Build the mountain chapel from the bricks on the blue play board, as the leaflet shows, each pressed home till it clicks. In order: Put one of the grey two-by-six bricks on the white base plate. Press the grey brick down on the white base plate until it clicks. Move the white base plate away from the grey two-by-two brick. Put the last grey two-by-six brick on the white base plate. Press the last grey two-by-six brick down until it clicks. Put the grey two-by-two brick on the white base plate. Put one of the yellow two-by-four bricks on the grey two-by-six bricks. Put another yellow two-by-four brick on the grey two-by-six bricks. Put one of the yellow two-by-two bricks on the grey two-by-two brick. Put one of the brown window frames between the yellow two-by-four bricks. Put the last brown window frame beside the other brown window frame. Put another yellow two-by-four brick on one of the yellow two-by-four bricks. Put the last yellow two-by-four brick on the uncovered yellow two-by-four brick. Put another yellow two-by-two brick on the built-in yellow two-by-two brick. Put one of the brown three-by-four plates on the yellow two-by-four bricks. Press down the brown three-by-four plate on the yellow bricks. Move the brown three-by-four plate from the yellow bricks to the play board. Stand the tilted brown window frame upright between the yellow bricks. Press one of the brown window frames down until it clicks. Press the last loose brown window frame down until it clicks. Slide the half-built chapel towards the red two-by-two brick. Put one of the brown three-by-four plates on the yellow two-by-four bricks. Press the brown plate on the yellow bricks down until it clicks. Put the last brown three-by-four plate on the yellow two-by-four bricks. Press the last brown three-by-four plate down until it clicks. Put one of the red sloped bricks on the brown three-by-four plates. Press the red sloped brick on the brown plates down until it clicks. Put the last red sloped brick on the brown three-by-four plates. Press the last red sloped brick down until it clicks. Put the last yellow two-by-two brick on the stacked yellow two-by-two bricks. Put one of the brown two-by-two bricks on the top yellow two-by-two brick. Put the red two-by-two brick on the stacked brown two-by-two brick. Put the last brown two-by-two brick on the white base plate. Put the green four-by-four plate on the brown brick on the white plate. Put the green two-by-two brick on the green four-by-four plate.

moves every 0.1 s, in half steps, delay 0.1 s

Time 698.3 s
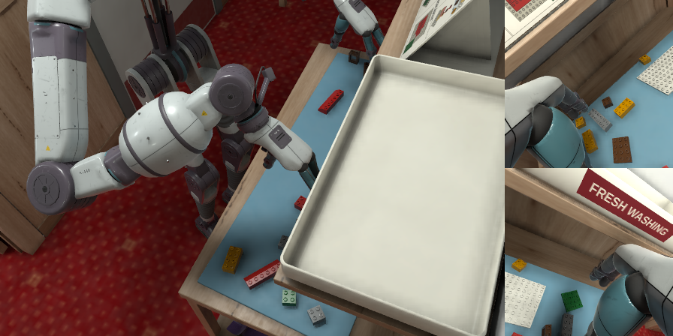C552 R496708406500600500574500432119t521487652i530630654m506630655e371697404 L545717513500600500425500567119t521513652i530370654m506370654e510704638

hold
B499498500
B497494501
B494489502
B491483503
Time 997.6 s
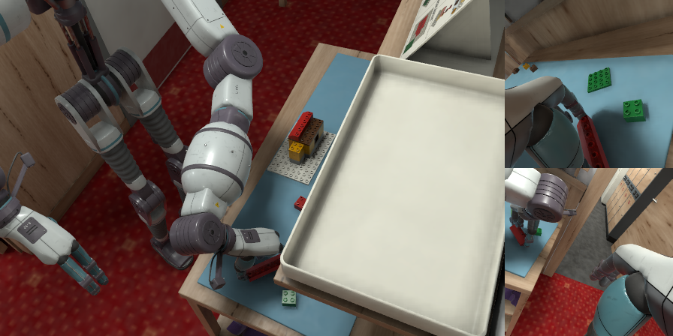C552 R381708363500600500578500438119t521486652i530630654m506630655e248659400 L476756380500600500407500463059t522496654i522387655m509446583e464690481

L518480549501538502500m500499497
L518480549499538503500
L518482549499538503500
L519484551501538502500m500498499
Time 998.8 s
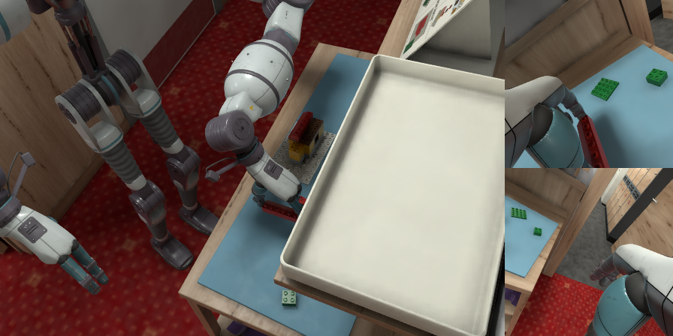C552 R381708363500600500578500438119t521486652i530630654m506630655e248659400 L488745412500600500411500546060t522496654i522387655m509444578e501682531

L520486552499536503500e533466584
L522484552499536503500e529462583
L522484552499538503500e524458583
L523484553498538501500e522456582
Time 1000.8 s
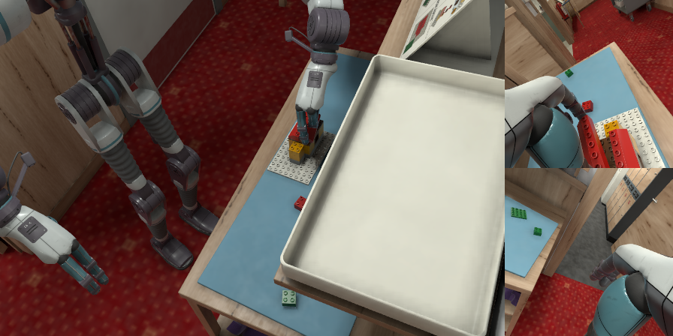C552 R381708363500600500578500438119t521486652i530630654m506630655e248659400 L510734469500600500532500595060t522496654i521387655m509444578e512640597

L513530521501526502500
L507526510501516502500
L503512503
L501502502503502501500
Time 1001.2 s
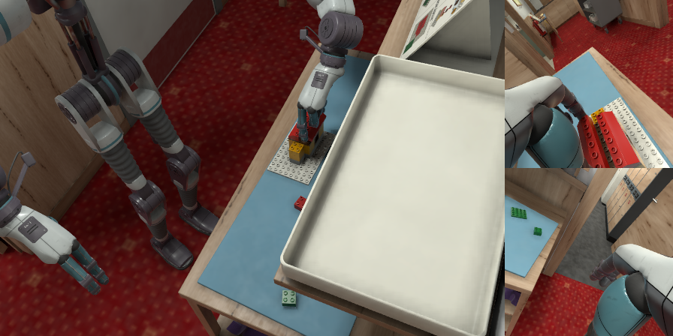C552 R382708363500600500578500438119t521486652i530630654m506630655e248659400 L512739473499600499548501588060t522496654i521387655m509444578e511644598

hold
hold
L497504499499500498500
L494508500
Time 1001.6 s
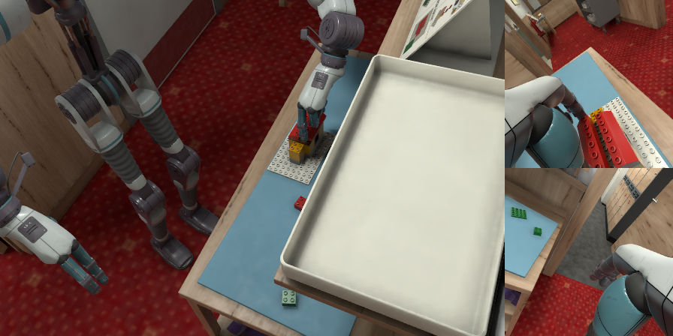C552 R381708363500600500578500438119t521486652i530630654m506630655e248659400 L512739474499600500548500588060t522496654i521387655m509444578e511644597

L491510504499500498500
L491508504499500498500
L494508502499500498500
L498508501
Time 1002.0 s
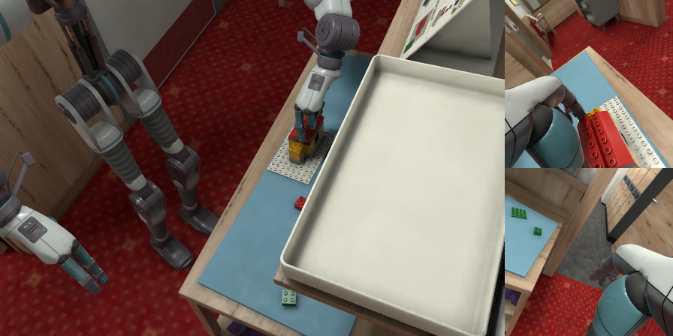C552 R381708363500600500578500438119t521486652i530630654m506630655e248659400 L511741474501600500548500588060t522496654i521387655m509444578e511644598

L498508501
L500508500
L500508500t500464497
L500510500
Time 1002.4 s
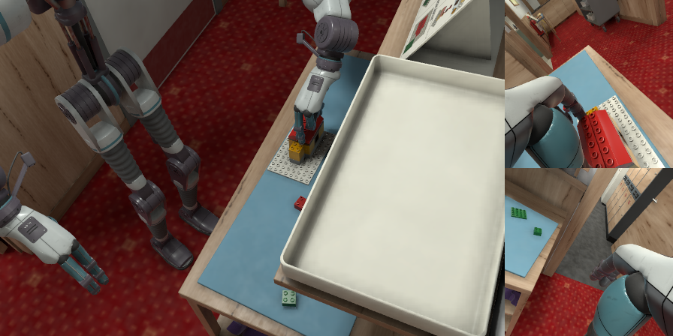C552 R381708363500600500578500438119t521486652i530630654m506630655e248659400 L510742474501600500548500588060t522496654i522387655m509444578e511645598

hold
hold
L500504500t500473499i502528500e503494497
L500498500t500491501i501509501
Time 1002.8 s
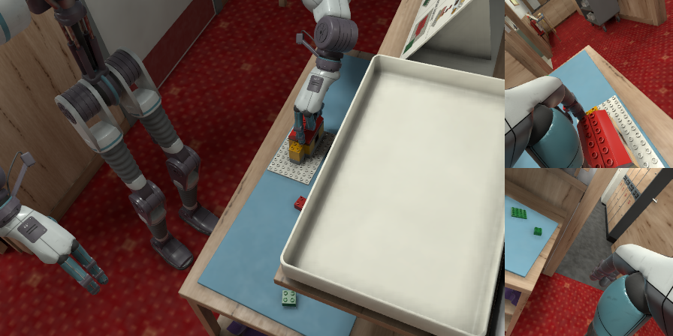C552 R381708363500600500578500438119t521486652i530630654m506630655e248659400 L510742474501600500548500588060t521496654i521387655m509444578e511645598

L502496499t500501500i501500500
L502494499i500499500
L500490500
L498488501t500501500i499500500
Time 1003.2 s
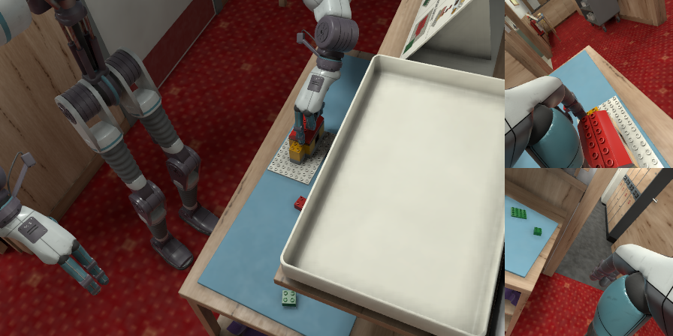C552 R382708363500600500578500438119t521486652i530630654m506630655e248659400 L511742474501600500548500588064t521498653i522385655m509444578e511644597

L500480500t500502500i500498500
L500472500t500507500i500493500m500501504
L498472496i500494500m500502509
L495478489497500503500m500502509
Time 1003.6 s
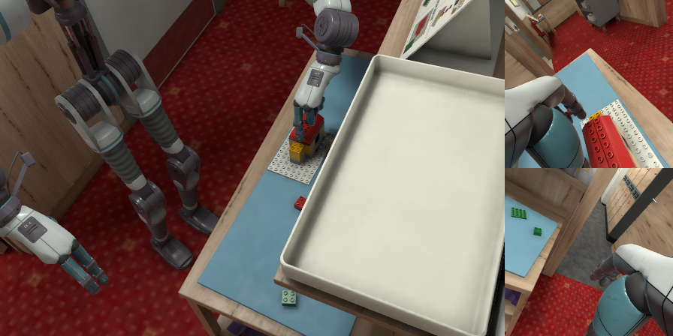C552 R381708363500600500578500438119t521486652i530630654m506630655e248659400 L510737474501600500548500588071t521503653i521379655m509445581e511642599

L486482473490500507500m500501509
L480488458484500509500i500501500m500500506
L477492451483500511500
L477494451483500511500e502520480
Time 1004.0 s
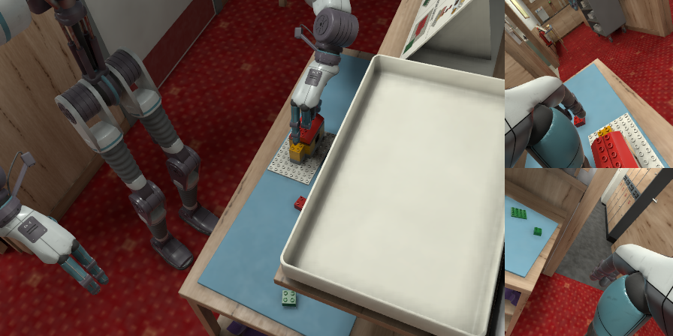C552 R381708363500600500578500438119t521486652i530630654m506630655e248659400 L507733467496600492548509587073t521506653i521379655m509446591e511644598

L484498461486500508500
L488506477490500507500m500500501
L493518490
L498522496
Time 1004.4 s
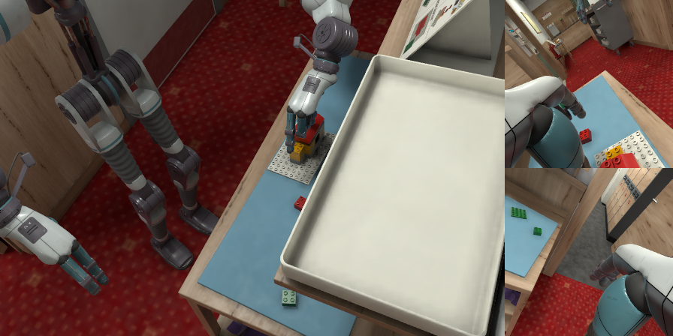C552 R381708363500600500578500438119t521486652i530630654m506630655e248659400 L503733459490598483547520586073t521506653i521379655m509446593e511648594

L500522500
L498520501
L498526501
L499532503
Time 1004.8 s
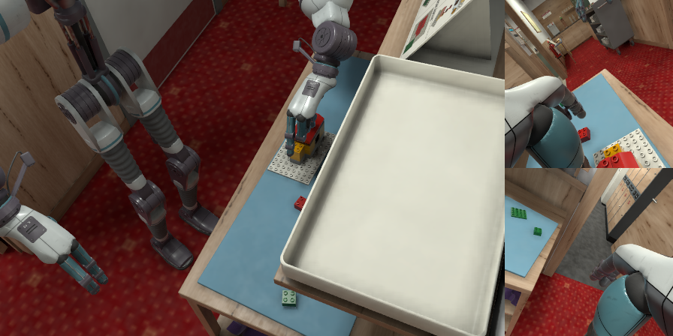C552 R381708363500600500578500438119t521486652i530630654m506630655e248659400 L503736459491598484547518586073t521506653i521379655m509446593e511649593

L502538504
L502540504t501499500
L500544504
L498548505
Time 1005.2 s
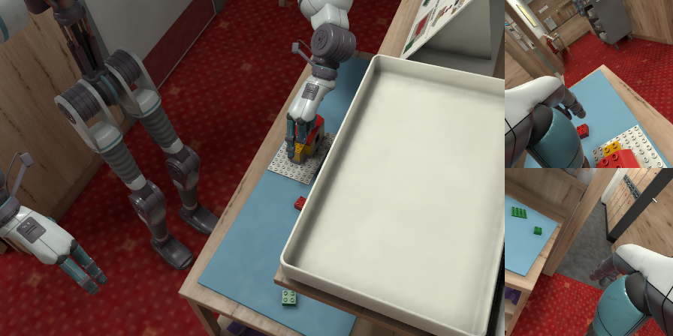C552 R380709363500600500578500438119t521486652i530630654m506630655e248659400 L504737459493599488547514587073t522506653i521379655m509446593e512649591

L498548505t500499500
L499544507
L497532508
L496516506t496501500e486528523
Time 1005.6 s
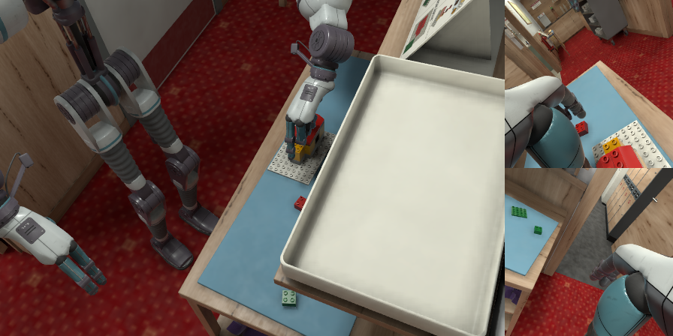C552 R380709363500600500578500438119t521486652i530630654m506630655e248659400 L504738459497599489549511586071t524503653i521379655m509446593e513648590

L495500504t496502500
L496486502t498503500
L496482502
L496482502t500501500
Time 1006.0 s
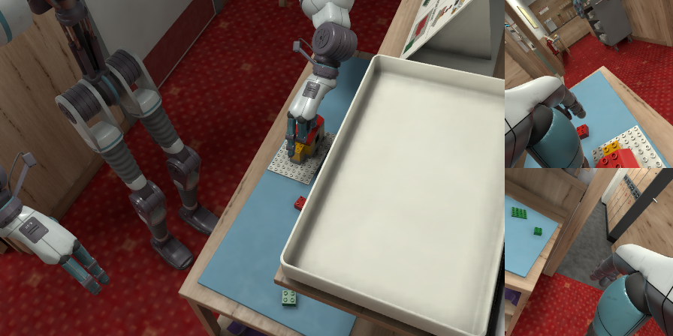C552 R382708363500600500578500438119t521486652i530630654m506630655e248659400 L504735459491598485547518586073t520506653i521379655m509446593e512648593

L496492502t501500500
Lt501499500
hold
hold
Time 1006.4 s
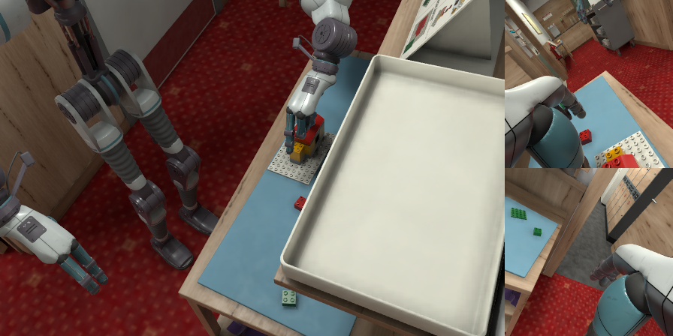C552 R381708363500600500578500438119t521486652i530630654m506630655e248659400 L503734459490598483547520586072t521505653i521379655m509446593e511649594

hold
hold
L500490500
L503478501500498500500
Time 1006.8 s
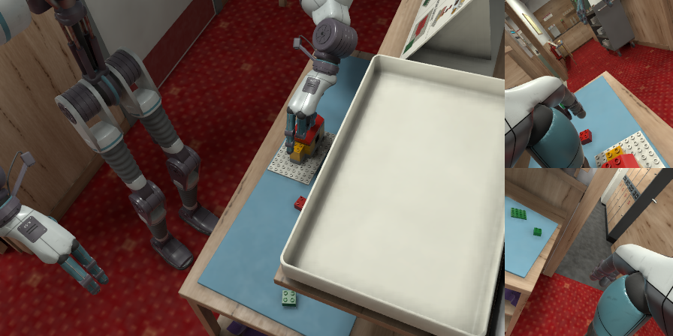C552 R381708363500600500578500438119t521486652i530630654m506630655e248659400 L503733459490598483547520586072t521505653i521379655m509446593e511649594

L517474508502490499500
L529482516504484498500
L531492517502484499500
L528500514502488499500e497486514
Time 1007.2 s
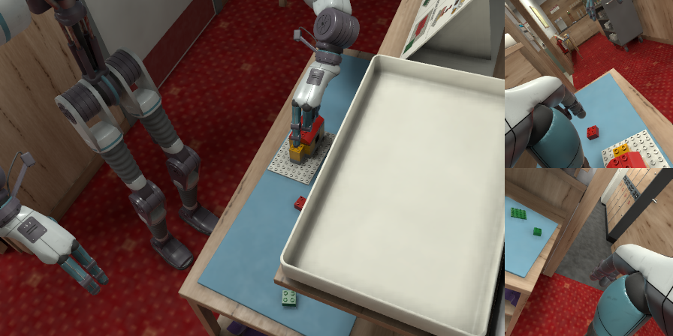C552 R381708363500600500578500438119t521486652i530630654m506630655e248659400 L508728461492598483540519590072t521505653i521379655m509446593e511645597

L517504510502492499500
hold
hold
hold
